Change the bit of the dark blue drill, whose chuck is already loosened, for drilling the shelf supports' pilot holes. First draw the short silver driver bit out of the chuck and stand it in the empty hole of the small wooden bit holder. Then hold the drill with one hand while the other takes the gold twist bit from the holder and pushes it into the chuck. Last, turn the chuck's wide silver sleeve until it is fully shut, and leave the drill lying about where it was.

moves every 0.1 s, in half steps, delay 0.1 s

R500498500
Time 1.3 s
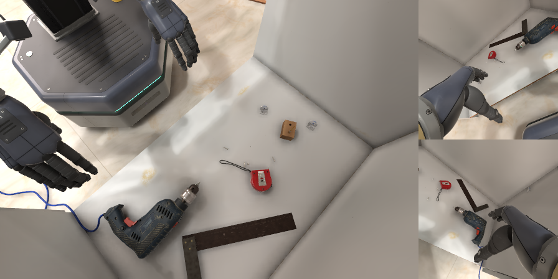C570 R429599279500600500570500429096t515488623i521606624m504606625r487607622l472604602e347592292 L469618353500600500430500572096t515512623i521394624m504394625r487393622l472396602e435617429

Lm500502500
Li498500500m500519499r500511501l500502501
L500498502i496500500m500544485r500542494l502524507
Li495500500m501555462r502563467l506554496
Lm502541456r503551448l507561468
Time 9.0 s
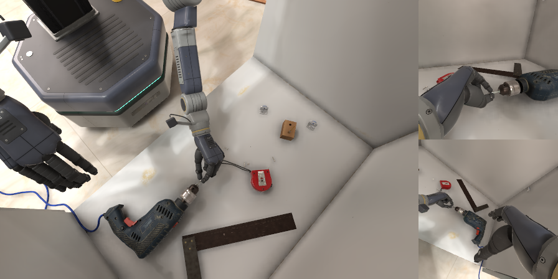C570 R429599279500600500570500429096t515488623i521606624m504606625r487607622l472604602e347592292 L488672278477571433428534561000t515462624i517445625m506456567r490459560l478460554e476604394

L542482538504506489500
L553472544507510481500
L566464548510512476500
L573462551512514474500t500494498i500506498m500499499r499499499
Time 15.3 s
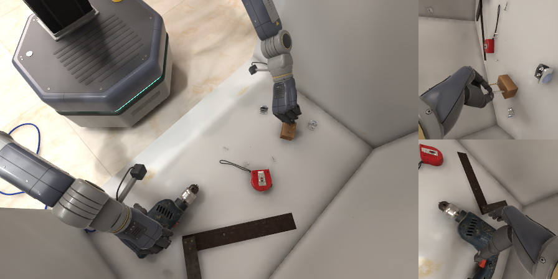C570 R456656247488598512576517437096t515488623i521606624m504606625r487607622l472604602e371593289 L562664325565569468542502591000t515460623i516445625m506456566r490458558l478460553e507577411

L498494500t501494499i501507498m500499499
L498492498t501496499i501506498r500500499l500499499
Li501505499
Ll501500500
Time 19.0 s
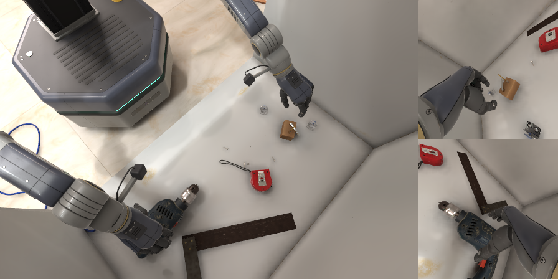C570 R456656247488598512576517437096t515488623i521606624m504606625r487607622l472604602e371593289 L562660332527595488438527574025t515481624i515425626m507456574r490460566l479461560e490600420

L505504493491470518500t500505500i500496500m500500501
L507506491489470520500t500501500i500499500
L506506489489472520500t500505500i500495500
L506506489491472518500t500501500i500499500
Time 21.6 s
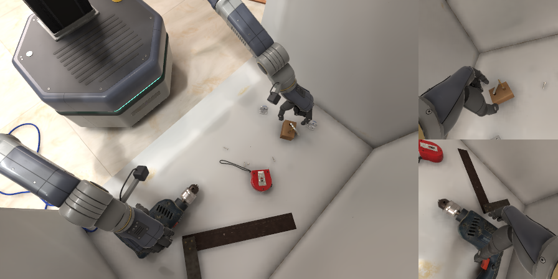C570 R456660247488598512576517437096t515488623i521606624m504606625r487607622l472604602e371597289 L564670326502598478405508529036t515488624i515418626m507456574r490460566l479461560e490602405

R500498500 L498524498498498500500t500501500i500501500l500500501
L498524498t499500500i500500499m500500501
L500522498t500501500i500499500
L500512500500500498500
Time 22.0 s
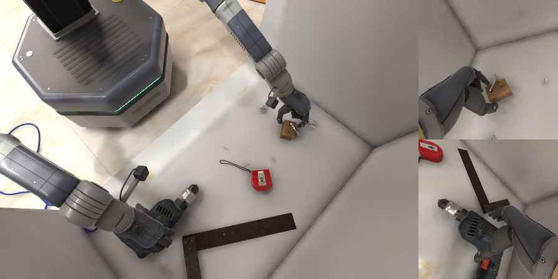C570 R456660247488598512576517437096t515488623i521606624m504606625r487607622l472604602e371597289 L564676326502597477404508528033t515486624i515421625m507456574r490460566l478461560e489602402

hold
hold
Lt500496500i500504500
L500500500t500495500i500505500
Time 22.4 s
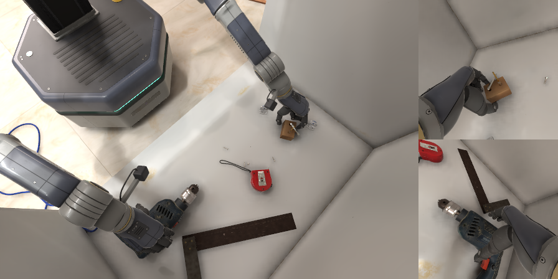C570 R456660247488598512576517437096t515488623i521606624m504606625r487607622l472604602e371597289 L564677326503597477404509528033t515487624i515420626m507456575r490460566l478461560e489602401

Lt500495500i500505500
Lt500496500i500505500
Lt500496500i500505500
Lt500496500i500506500
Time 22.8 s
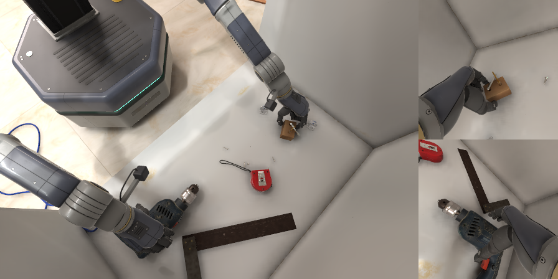C570 R456660247488598512576517437096t515488623i521606624m504606625r487607622l472604602e371597289 L564678326503597477404509528025t515481624i515426626m507456575r490460566l478461560e489601400

Lt500499500i500501500
Lt500496499i500505499m500500499l501500499
Lt500492498i501509498m500500497r500500497l501500497
Lt500491498
Li501510498m500500497r500500497l501500497
Lt501491499m500500497r500500497l501500497
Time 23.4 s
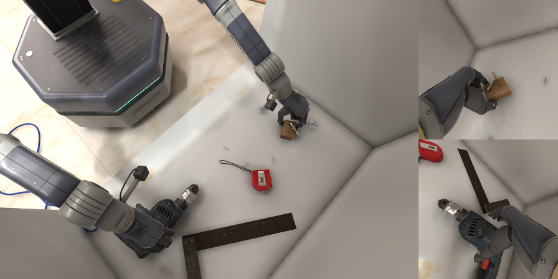C570 R456660247488598512576517437096t515488623i521606624m504606625r487607622l472604602e371597289 L564678326503597477404509528022t515479624i515429625m507456572r490460563l479461558e489601400

Lm500500497
Lm500500497r500500497l500500498
Lm500500497r500499497l500500498
hold
Lm500500497r500499498l500499498
hold
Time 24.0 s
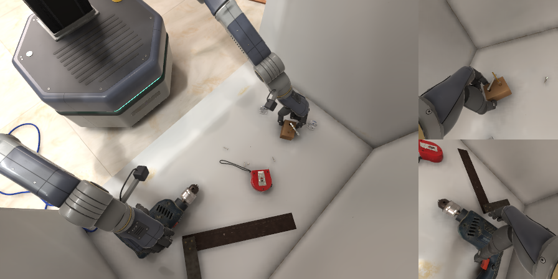C570 R456660247488598512576517437096t515488623i521606624m504606625r487607622l472604602e371597289 L564678326503597477404509528022t515480624i515429625m507456566r490459558l479461553e489601400

L498498500m500500497r500499498
L496496501
L496496501500498500500m500499498r499499499l500499499
L494498501
L492498499500496500500
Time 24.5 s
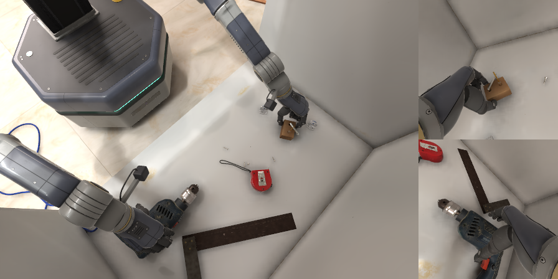C570 R456660247488598512576517437096t515488623i521606624m504606625r487607622l472604602e371597289 L564677326503597477404509527022t515480624i515429625m507456563r490458556l479460552e489602401

L490498500t500491498r500498499l500499499
L485498496500496500500
L484498498500492500500
L481498497500492500500
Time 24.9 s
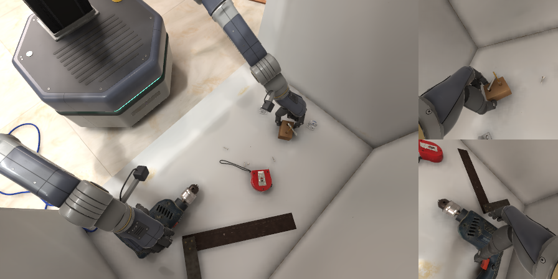C570 R456660247488598512576517437096t515488623i521606624m504606625r487607622l472604602e371597289 L561677326503597478403509524022t515479624i515429625m507455563r490457556l478458551e488603402

L478500499500492500500
L475498498500490500500
L473498498500488500500
L469498499500486500500
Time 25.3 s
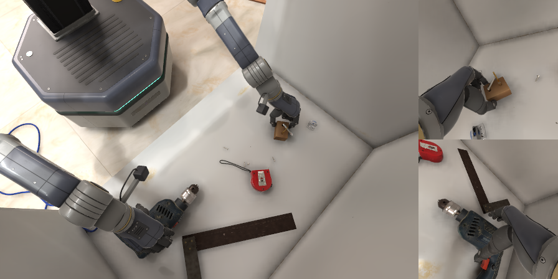C570 R456660247488598512576517437096t515488623i521606624m504606625r487607622l472604602e371597289 L557677325504597478402509519022t515479624i515429625m507455563r490457555l478458551e485606403

L468498501500486500500
L466498501500486500500
L462498502500484500500
L460498504500484500500
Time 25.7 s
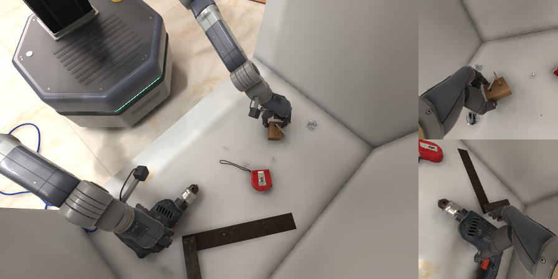C570 R456660247488598512576517437096t515488623i521606624m504606625r487607622l472604602e371597289 L550677325507597478401509507022t515479624i515429625m507455563r490457555l478458551e480609404

L460500506500484500500
L461500508500482500500
L459498508500482500500
L457498511500482500500e484508504
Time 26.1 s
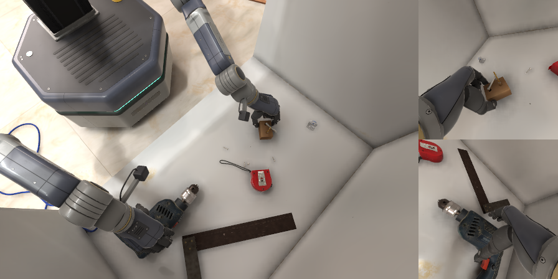C570 R456660247488598512576517437096t515488623i521606624m504606625r487607622l472604602e371597289 L541677326510597479401509494022t515479624i515429625m507455563r490457555l478458551e475612405

L459500512500482500500
L462500514500482500500
L462500514500482500500
L464498516500482500500
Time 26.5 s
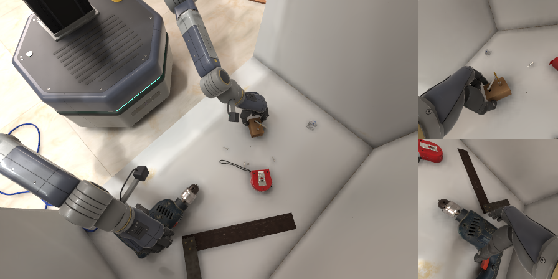C570 R456660247488598512576517437096t515488623i521606624m504606625r487607622l472604602e371597289 L533677329513597481402509481022t515479624i515429625m507455563r490457555l478458551e471615406

L464498518500484500500
L466500517500486500500
L468500517500486502500
L472498516500486500500
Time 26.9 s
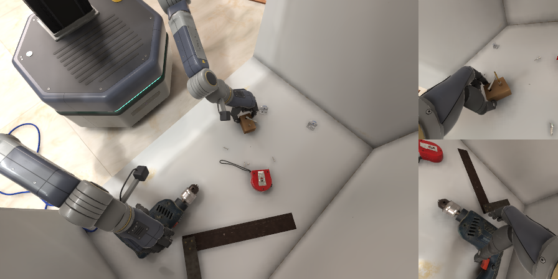C570 R456660247488598512576517437096t515488623i521606624m504606625r487607622l472604602e371597289 L525677332515597482405509469022t515479624i515429625m507455563r490457555l478458551e466617407

L476498516502488500500
L478500514502490500500
L480500513500490500500
L484500513500492500500
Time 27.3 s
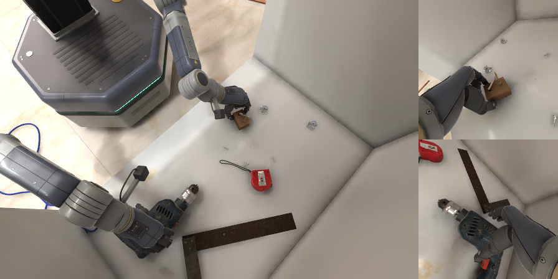C570 R456660247488598512576517437096t515488623i521606624m504606625r487607622l472604602e371597289 L519677336517597485409509459022t515479624i515429625m507455563r490457555l478458551e463618408

L486498512500494500500
L489498510500494500500
L491500507
L493500505500496500500
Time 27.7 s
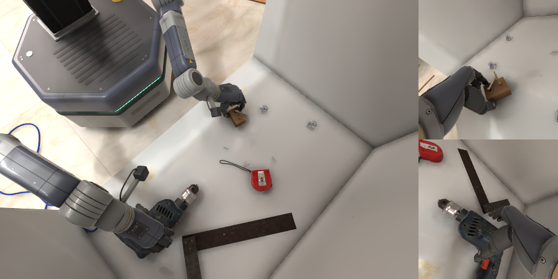C570 R456660247488598512576517437096t515488623i521606624m504606625r487607622l472604602e371597289 L516677339518597486412509454022t515479624i515429625m507455563r490457555l478458551e461618409

L495498505
L496498503
hold
L498500500
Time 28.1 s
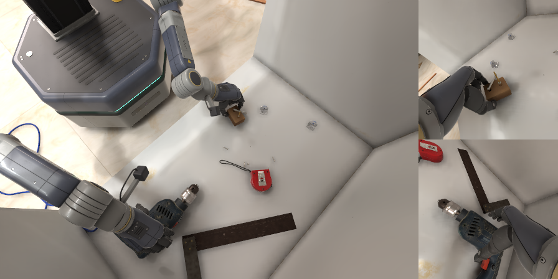C570 R456660247488598512576517437096t515488623i521606624m504606625r487607622l472604602e371597289 L514677340518597486413509452022t515479624i515429625m507455563r490457555l478458551e461619409

hold
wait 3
Lt500496499i501505499
Lt501500500i500501500
Lt500501500i500498500
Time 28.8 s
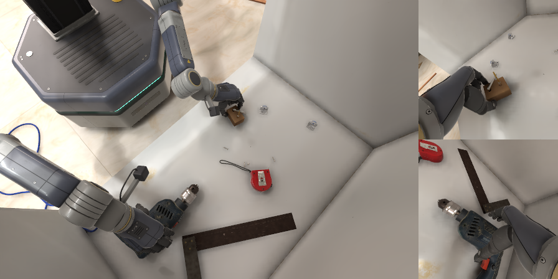C570 R456660247488598512576517437096t515488623i521606624m504606625r487607622l472604602e371597289 L514677340518597486413509452023t515480624i515429625m507455563r490457555l478458551e460619409

Lt500502500i500497500
Lt500503500i500496500
Lt500507500i500492500m500501503r500501502l500501501
Lt500505500m500501507r500504504l501503503
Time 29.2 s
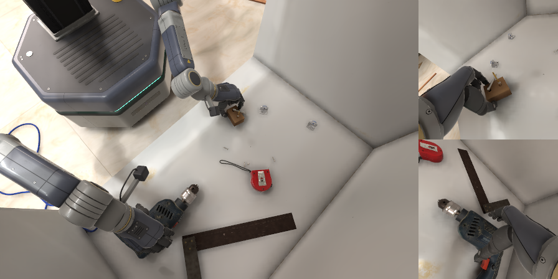C570 R456660247488598512576517437096t515488623i521606624m504606625r487607622l472604602e371597289 L514677340518597486413509452027t515482624i515426625m507455563r490457555l478458551e460619409

Lm500502507r500501505l500501504
Lm500500506r500501503l501501503
Lm499500505r500500506l501500506
L500488500t500502500i500498500r500501505
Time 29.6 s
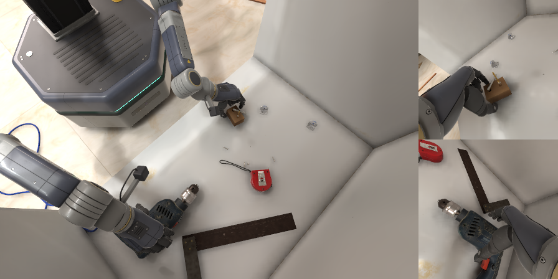C570 R456660247488598512576517437096t515488623i521606624m504606625r487607622l472604602e371597289 L514677340518597486413509452034t515487624i515419625m507457571r490459560l478460555e460619409

L500468502r500501505
L500454502t500504500i500497500m500500501r500500502l500500501
L500450500500498500500
L500450500t500504500i500496500
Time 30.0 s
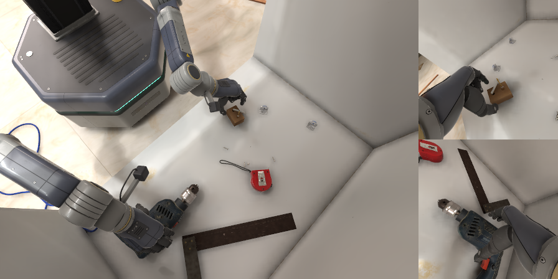C570 R456660247488598512576517437096t515488623i521606624m504606625r487607622l472604602e371597289 L514671340518597486412509452037t515489624i515417625m506457574r490460566l479460559e460619410

L500450500
L500462502e510498500
hold
L500496500
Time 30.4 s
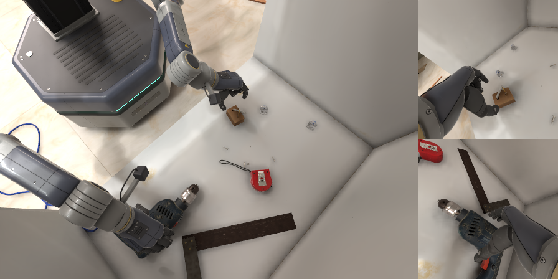C570 R456660247488598512576517437096t515488623i521606624m504606625r487607622l472604602e371597289 L514661340518597486413509452043t515493624i515413625m506457574r490460566l479461559e461619410

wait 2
Lt500501500i500499500
Lt500505501i500494501
Lt500512501i500488500
Lt500516499i500485498
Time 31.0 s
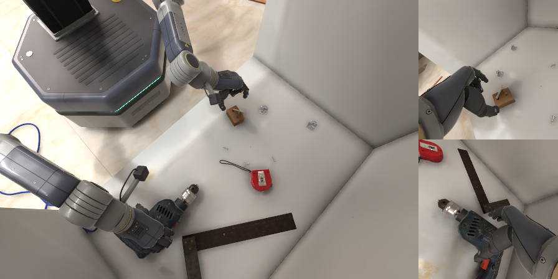C570 R456660247488598512576517437096t515488623i521606624m504606625r487607622l472604602e371597289 L514661340518597486413509452048t515496625i514409626m506457574r490460566l479461559e461619410

Lt501514498i501488498
hold
Lt500504499
hold
hold
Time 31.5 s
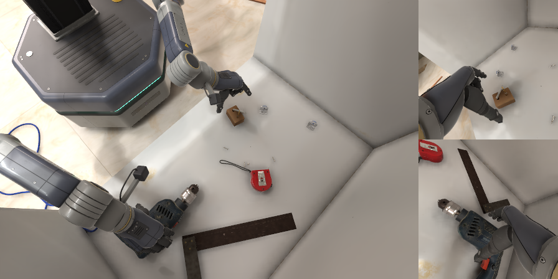C570 R456660247488598512576517437096t515488623i521606624m504606625r487607622l472604602e371597289 L514661340518597486413509452072t515513623i515394624m506457574r490460566l479461559e461619410

L500496500500506500500t500499500i500501500
L500494500500512502500t500496501i500503501
L500490502500522502500
L500484502502530502500t500495501i500504501
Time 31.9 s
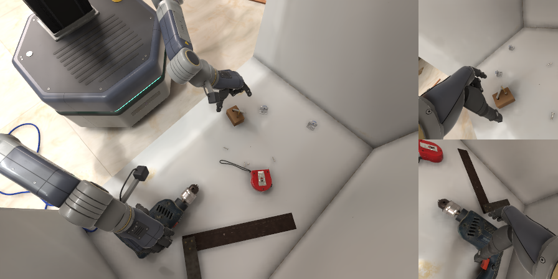C570 R456660247488598512576517437096t515488623i521606624m504606625r487607622l472604602e371597289 L514660340516598485410509458069t515510623i515396624m506457574r490460566l479461559e461619411

L500482500502534502500
L502482500502536500500t500495501i500505501
L504484501500536500500t500494501i500506501
L504488501500536502500t500496500i500504500
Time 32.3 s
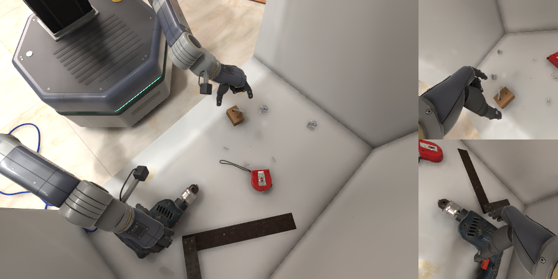C570 R456660247488598512576517437096t515488623i521606624m504606625r487607622l472604602e371597289 L514657340511598483402508483061t515505624i516401625m506457574r490460566l479461559e455621416

L506490499502538502500t500498500i500502500
L508492497502538502500t500494501i500506501m500500498r500500498l500500498
L510496496502536502500t499498500i499501500m500500501r500501500l500500501
L510500498502536502500t500497500i500503500m500499500r500500499l501500500
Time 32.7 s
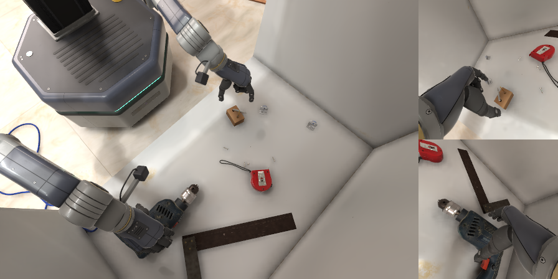C570 R456660247488598512576517437096t515488623i521606624m504606625r487607622l472604602e371597289 L515655339505598483401507508055t515501625i516406626m506457574r490460566l479461559e450621420

L510500498502538502500t500501499i500499499m500500501r500500501l500500501
L512500496502538502500t500498499i500502499
L512500496502536502500t500497498i500503497
L512500496500536502500t500495496i500505495
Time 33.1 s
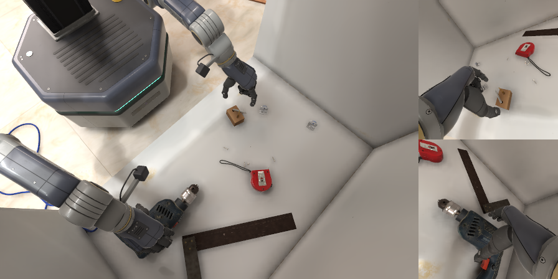C570 R456660247488598512576517437096t515488623i521606624m504606625r487607622l472604602e371597289 L518655338498599484408505539050t515498624i515409625m506457574r490460566l478461559e450621420

L512500496500538502500t500495493i500505493
L512500496502538502500t500496493i500504492e533494507
L512500496502538500500t500497493i500504492e540492508
L512500496502538502500t500495491i500504492
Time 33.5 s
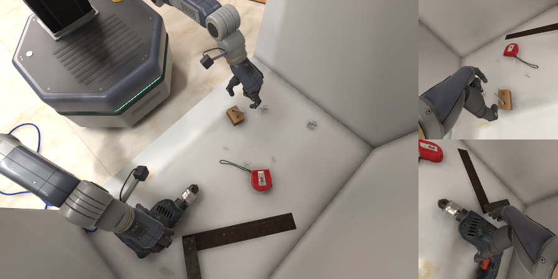C570 R456660247488598512576517437096t515488623i521606624m504606625r487607622l472604602e371597289 L520655337493599486421503561040t515492618i515416618m506457574r490460566l478461559e455621421

L509502495502536502500t500494492i500505493
L509502495502536502500t500497499i500502500
L512500496502538502500t500496500i500504500m500500498r500500498l501500499
L512498496500538502500t501497497i501504498m500500501r500500501l501500500
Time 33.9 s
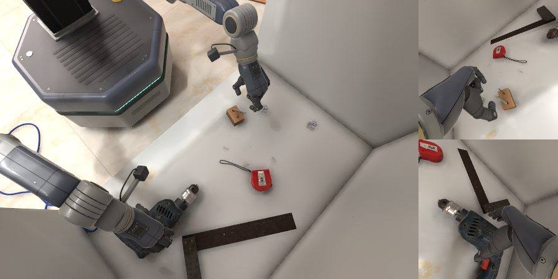C570 R456660247488598512576517437096t515488623i521606624m504606625r487607622l472604602e371597289 L522656336489599492444500583032t516486610i515421611m506457574r490460566l478461559e465618422

L510500496500536502500i501503496m500500501r500500501
L509502495502536502500t501495497r500500501
L507506495502538502500t500497499i500505500
L508508497502536502500t500496499
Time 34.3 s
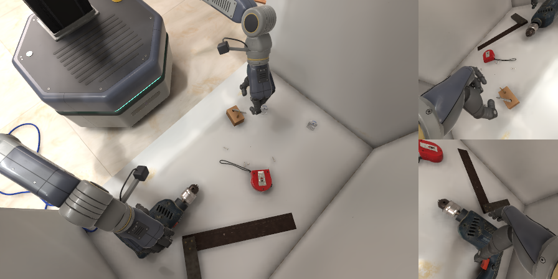C570 R456660247488598512576517437096t515488623i521606624m504606625r487607622l472604602e371597289 L525657336486599497470498595025t517481607i516425607m506457575r490460566l479461559e475614421

L506510497502536502500t500497499
L506512497502536502500i501505500
L504516497500538502500i501505500
L502520500500538502500t501497501i501505500
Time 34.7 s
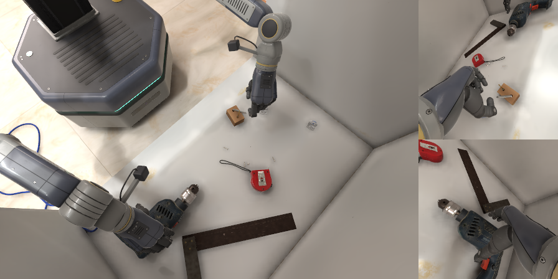C570 R456660247488598512576517437096t515488623i521606624m504606625r487607622l472604602e371597289 L526659335484599503494496600019t516478606i517430608m506457575r490460566l479461559e484608417

L500524500502534502500t500497501i500504500
L498524498502532502500t501496501i500503500
L498526498502524500500t500496500
L498528500500516500500t501496500
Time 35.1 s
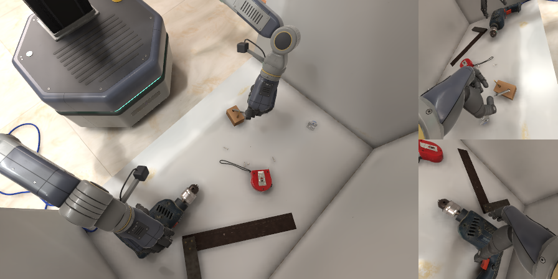C570 R456660247488598512576517437096t515488623i521606624m504606625r487607622l472604602e371597289 L526665335484598509524495597012t517474607i518436608m506457574r490460566l479461559e491602410

L498528500500508500500t500496500
L496526501t500500499i500503499m500500499
L496518501t500498500i500501500m500499500
L498510502500500500500t500499499i500502499
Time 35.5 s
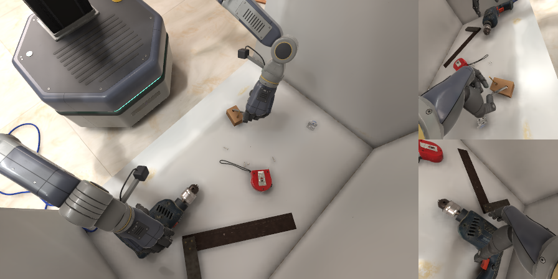C570 R456660247488598512576517437096t515488623i521606624m504606625r487607622l472604602e371597289 L525671335484598510529495596008t517470607i518437608m506457574r490460566l479461559e492601406

L500504500t500499500i500499500m500500501
L500502500
hold
hold
L498498500
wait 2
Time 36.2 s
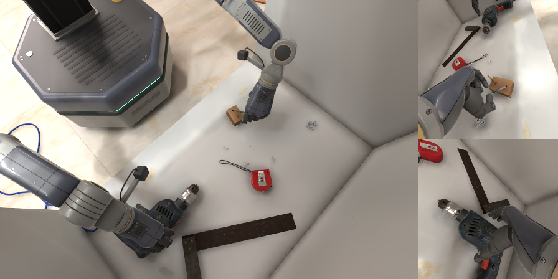C570 R456660247488598512576517437096t515488623i521606624m504606625r487607622l472604602e371597289 L525672335484598510529495596008t517469606i518437608m506457575r490460566l479461559e492601405

L496504503492502499500
L497508505486502498500t500497499i500503499m500500498r500500499l500500499
L497510505488500498500t500498500i500502500m500500499r500499500l500501500
L499512504492500499500t500498499i500502499l500501500
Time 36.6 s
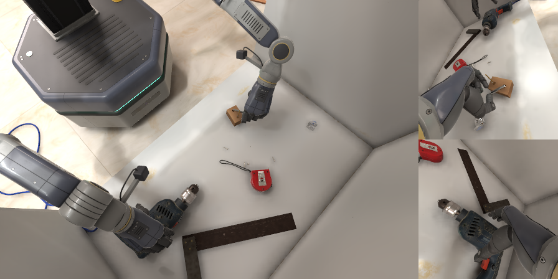C570 R456660247488598512576517437096t515488623i521606624m504606625r487607622l472604602e371597289 L525674335485599504530501595006t517468606i518438607m506457574r490460566l479461559e490602407

L498510502t500500501i500500501m500500501r500500501l500500501
L500504500498500500500t500499499i500502499r500500499l500499500
L500502500t501497499i501504499m500500498r500500497l500499498
L500500500t501500500i500501500m500499500r499500500l501500500
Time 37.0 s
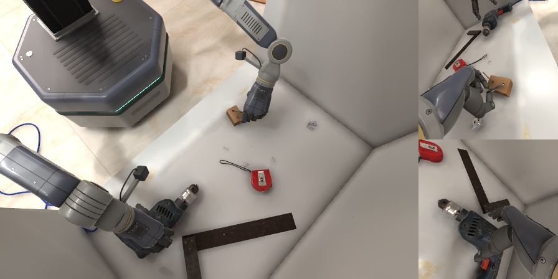C570 R456660247488598512576517437096t515488623i521606624m504606625r487607622l472604602e371597289 L525676335485599501530504595004t517467606i518439607m506457574r490460566l479461559e489603407

Lt500501501i500499501r500500501l500500501
Lm500500502
Lm500500501
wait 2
Lt500495500i500505500
hold
Li501505500
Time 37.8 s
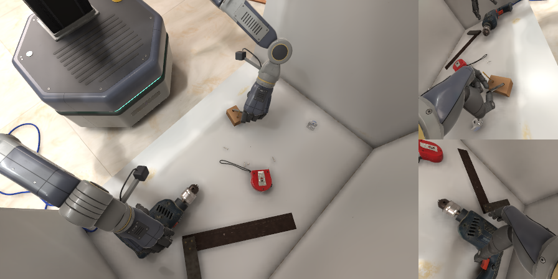C570 R456660247488598512576517437096t515488623i521606624m504606625r487607622l472604602e371597289 L525676335485599501530504595003t517466606i518440608m506456574r490459566l478461560e489603407

Li501505500
Li501505500
Lt500499500i500504499
Lt500502499i500501499
